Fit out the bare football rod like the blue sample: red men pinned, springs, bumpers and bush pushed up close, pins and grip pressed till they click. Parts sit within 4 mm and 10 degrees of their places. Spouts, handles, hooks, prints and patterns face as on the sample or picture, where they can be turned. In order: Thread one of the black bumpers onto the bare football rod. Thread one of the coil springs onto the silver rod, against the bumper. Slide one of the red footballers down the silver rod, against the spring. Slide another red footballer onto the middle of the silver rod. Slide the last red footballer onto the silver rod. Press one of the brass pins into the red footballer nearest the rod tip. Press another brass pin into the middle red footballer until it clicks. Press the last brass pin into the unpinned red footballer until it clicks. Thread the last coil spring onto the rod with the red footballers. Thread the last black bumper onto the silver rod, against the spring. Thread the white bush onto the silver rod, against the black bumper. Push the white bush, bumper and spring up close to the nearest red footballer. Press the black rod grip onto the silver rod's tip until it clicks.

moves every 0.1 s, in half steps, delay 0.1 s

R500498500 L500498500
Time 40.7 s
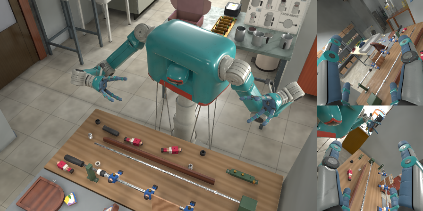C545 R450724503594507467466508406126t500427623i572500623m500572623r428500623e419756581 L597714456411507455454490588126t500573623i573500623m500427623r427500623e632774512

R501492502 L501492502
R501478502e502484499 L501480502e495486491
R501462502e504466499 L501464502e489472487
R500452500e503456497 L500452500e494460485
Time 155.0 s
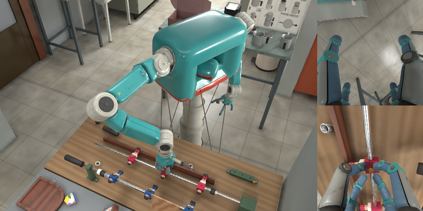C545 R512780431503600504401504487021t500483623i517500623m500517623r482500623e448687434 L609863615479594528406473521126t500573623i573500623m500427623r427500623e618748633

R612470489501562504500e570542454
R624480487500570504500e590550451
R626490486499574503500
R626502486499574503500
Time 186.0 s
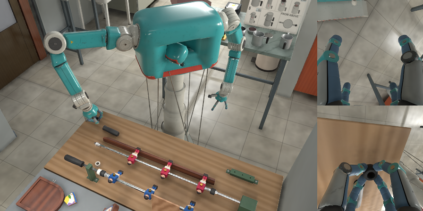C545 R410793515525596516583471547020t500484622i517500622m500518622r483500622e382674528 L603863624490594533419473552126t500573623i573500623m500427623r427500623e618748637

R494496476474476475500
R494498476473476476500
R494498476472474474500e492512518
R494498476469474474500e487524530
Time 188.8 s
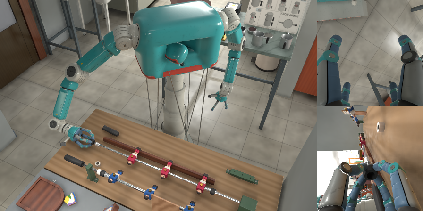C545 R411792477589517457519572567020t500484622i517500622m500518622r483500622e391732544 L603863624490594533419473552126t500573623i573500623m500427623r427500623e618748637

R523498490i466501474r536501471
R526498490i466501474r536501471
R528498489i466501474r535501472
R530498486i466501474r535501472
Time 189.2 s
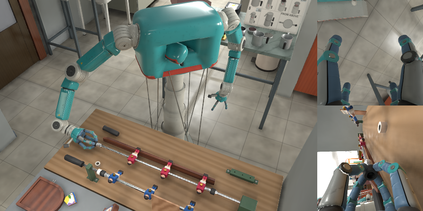C545 R416792474588517457519572567020t500484622i517500622m500518622r483500622e391732544 L603863624490594533419473552126t500573623i573500623m500427623r427500623e618748637

R535498485i466501474r536501472
R536498484i466501474r536501471
R536498484i466501474r536501471
R536498484i466502474r536501471
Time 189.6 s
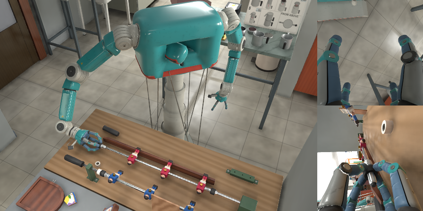C545 R422792471588517457519572567020t500484622i517500622m500518622r483500622e392733544 L603863624490594533419473552126t500573623i573500623m500427623r427500623e618748637

R533498486i466502474r536502471
R526498490i466502474r536502471
R517498492i466502474r536502471
Ri466502474r536502471
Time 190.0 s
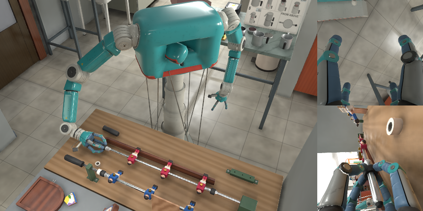C545 R428792468588517457519572567020t500484622i517500622m500518622r483500622e392733543 L603863624490594533419473552126t500573623i573500623m500427623r427500623e618748637

Ri466502474r536502471
Ri466502474r536502471
Ri466502474r536502471
Rt500519488i472502482m500471481r529501480
Rt500507497i489501495m500489495r511501495
R500498500t500499500i501500500m500501500r499500500
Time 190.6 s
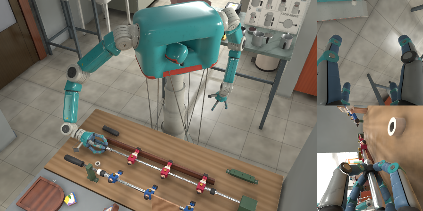C545 R428792468589517457519572567022t500483623i517500622m500518622r482500623e392733543 L603863624490594533419473552126t500573623i573500623m500427623r427500623e618748637

Rt500498500i502500500m500502500r498500500
R499496501t500497500i503500500m500503500r497500500
R484496506t500497500i503500500m500503500r497500500
R468494515t500489500i511500500m500511500r490500500
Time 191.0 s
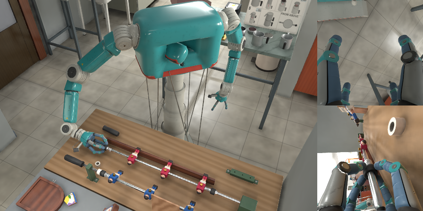C545 R426792469589517457519572567029t500479623i521500622m500522623r479500623e392733544 L603863624490594533419473552126t500573623i573500623m500427623r427500623e618748637

R456482520
R452468521m500507500r492500500
R458456516495500507500
R468450507486498515500
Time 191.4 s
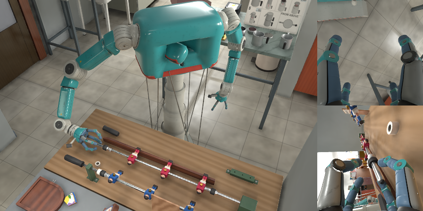C545 R416785473588519456516574565046t500470623i530500622m500530623r470500623e388727547 L603863624490594533419473552126t500573623i573500623m500427623r427500623e618748637

R485452489473494530500i501500500
R499460472461492546500
R506478462455488554500e482460500
R511496461452484557500e489474491
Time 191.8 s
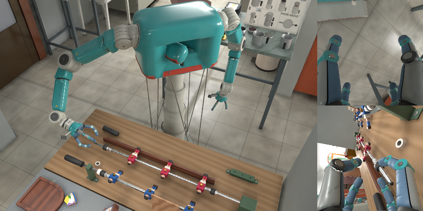C545 R416779467581536455482590540047t500470623i531500622m500530623r470500623e383717549 L603863624490594533419473552126t500573623i573500623m500427623r427500623e618748637

R509508459453482558500
R508512461456480559500
R509512462457476557500
R511512461460472557500
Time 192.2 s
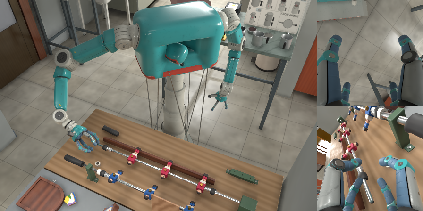C545 R417781459571552452444583508047t500470623i531500622m500530623r470500623e382715546 L603863624490594533419473552126t500573623i573500623m500427623r427500623e618748637

R509510462466472555500
R507508466470474548500
R507506478480480534500
R502504487487488522500
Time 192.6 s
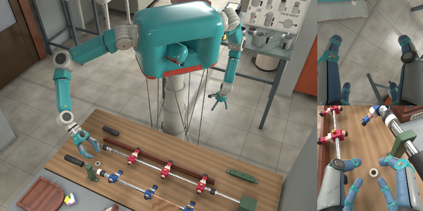C545 R419784452558565451419555478047t500470623i531500622m500530623r470500623e382712540 L603863624490594533419473552126t500573623i573500623m500427623r427500623e618748637

R500500494
R500500500500500503500
R500498500
R500498500500500500500
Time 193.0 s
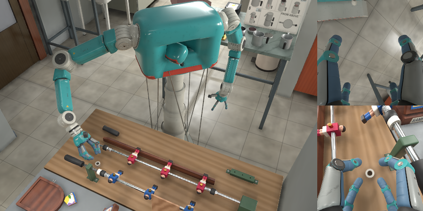C545 R419784451556567451418552476047t500470623i531500622m500530623r470500623e382711539 L603863624490594533419473552126t500573623i573500623m500427623r427500623e618748637

hold
R500500500
R503508497
R507518493
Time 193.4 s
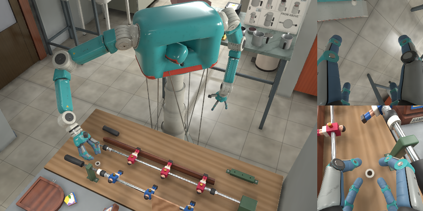C545 R419786451556566451418552476047t500470623i531500622m500530623r470500623e382712539 L603863624490594533419473552126t500573623i573500623m500427623r427500623e618748637

R513530491
R515540489
R512536489
R512528492
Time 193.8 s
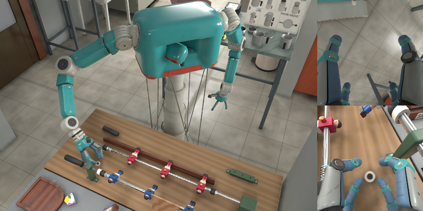C545 R422794448557566451418552476047t500470623i531500622m500530623r470500623e386719536 L603863624490594533419473552126t500573623i573500623m500427623r427500623e618748637

R509518495
R503510497
R501504499
hold
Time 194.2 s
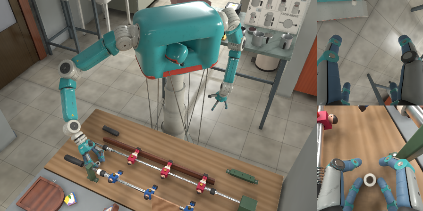C545 R423796448556566451418552476047t500470623i531500622m500530623r470500623e387722535 L603863624490594533419473552126t500573623i573500623m500427623r427500623e618748637

hold
hold
Rm500492500r509500500
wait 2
Ri500500501m500494500r505500500
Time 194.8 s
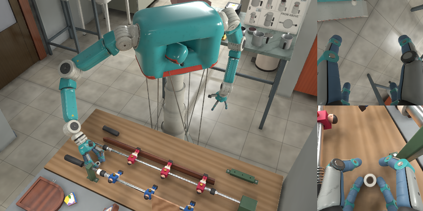C545 R423796448556566451418552476042t500470623i531500622m500525623r475500624e387722535 L603863624490594533419473552126t500573623i573500623m500427623r427500623e618748637

Rm500492500r508500500
Rm500491499r510500498
Rm500489498r512500497
Rm500487496r514500495
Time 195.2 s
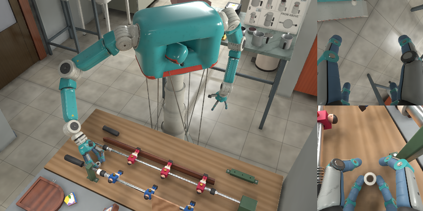C545 R423796448556566451418552476041t500470623i531500623m500524625r476500625e387722535 L603863624490594533419473552126t500573623i573500623m500427623r427500623e618748637

Rm500486494r514500494
Rm500487495r512500495
hold
hold
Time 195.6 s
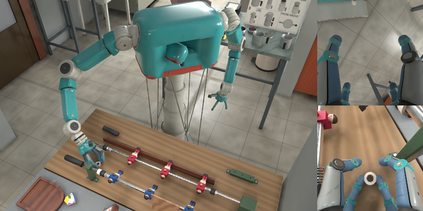C545 R423796448556566451418552476040t500470623i531500623m500523625r477500624e387722535 L603863624490594533419473552126t500573623i573500623m500427623r427500623e618748637

R496480504
R490464509503504497500
R485458516516516488500
R483460523531530478500
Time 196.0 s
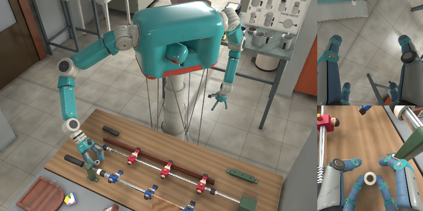C545 R421791450556567451419556483040t500470623i531500623m500523625r477500624e384716537 L603863624490594533419473552126t500573623i573500623m500427623r427500623e618748637

R483464526540542470500
R483470526547548466500e483442502
R483474529550550466500
R482480527550550466500
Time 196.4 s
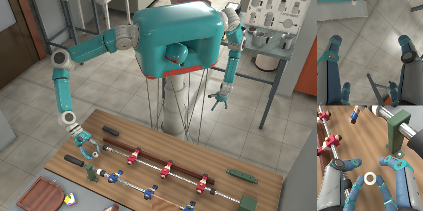C545 R418784456557569455438572531040t500470623i531500623m500523625r477500624e380704537 L603863624490594533419473552126t500573623i573500623m500427623r427500623e618748637

R483488529549550467500
R483492529549550467500
R483494529550550469500
R482494527550552469500
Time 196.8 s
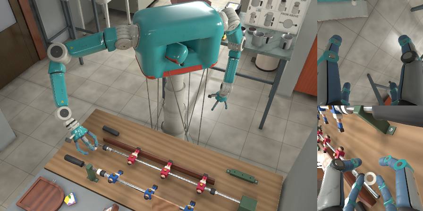C545 R414782461558570458471566570040t500470623i531500623m500523625r477500624e379696537 L603863624490594533419473552126t500573623i573500623m500427623r427500623e618748637

R482494527551552470500
R483494529550552472500
R483494529550552472500
R483494529550552472500
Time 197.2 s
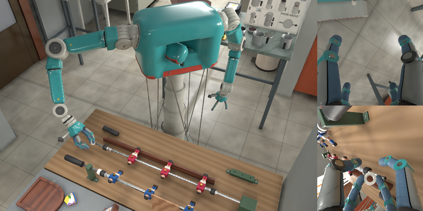C545 R410782468559571462517536592040t500470623i531500623m500523625r477500624e379689536 L603863624490594533419473552126t500573623i573500623m500427623r427500623e618748637

R482498527551552473500
R481502530551554473500
R482506527552554475500
R482512527551552476500
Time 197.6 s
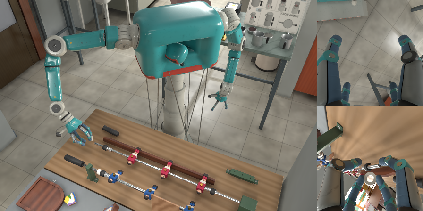C545 R406782474560573466556493582040t500470623i531500623m500523625r477500624e379685535 L603863624490594533419473552126t500573623i573500623m500427623r427500623e618748637

R485514525547550477500
R486514523542544481500
R489510518530532486500
R494506511519520491500
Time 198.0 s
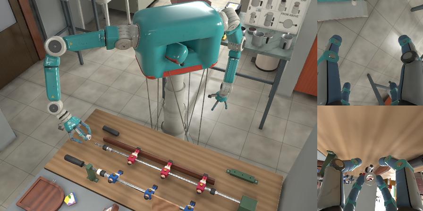C545 R403786480560574469577457548040t500470623i531500623m500523625r477500624e379685534 L603863624490594533419473552126t500573623i573500623m500427623r427500623e618748637

R497502505510510496500
hold
R500498500
hold
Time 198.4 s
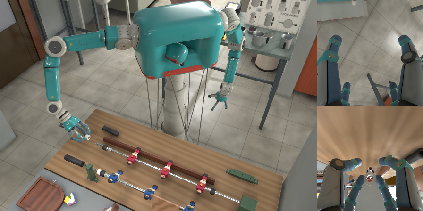C545 R402786480560574470578454542040t500470623i531500623m500523625r477500624e379686534 L603863624490594533419473552126t500573623i573500623m500427623r427500623e618748637

R501500499
R506510497
R512520495
R517528492
R525532489
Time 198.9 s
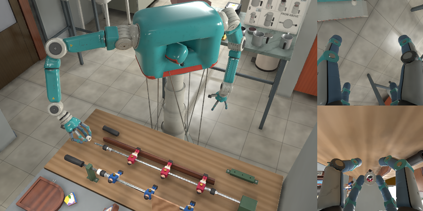C545 R405791479560574470578454542040t500470623i531500623m500523625r477500624e379690534 L603863624490594533419473552126t500573623i573500623m500427623r427500623e618748637

R525522489
R525508489
R528500489
R529498487
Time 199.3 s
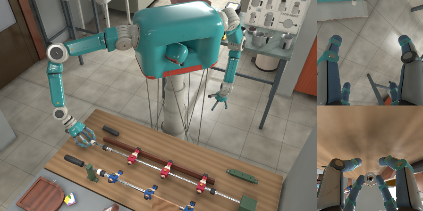C545 R410794477560574470578454542040t500470623i531500623m500523625r477500624e380694533 L603863624490594533419473552126t500573623i573500623m500427623r427500623e618748637

R528496486
R525496489
R514498495
hold
